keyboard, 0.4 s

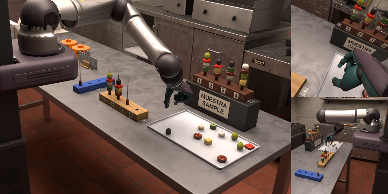R 124 572 1233, -21 95 23, 75 1 66, 18, tips 15 23 124, 15 70 125, 7 43 74, -10 40 64, -22 39 57. Base. Camera 657, 2 41 91, 100 -5 0

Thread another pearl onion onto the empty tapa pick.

> d75 f15 s32 k3 l3 ring 0 0 1 little 1 0 2
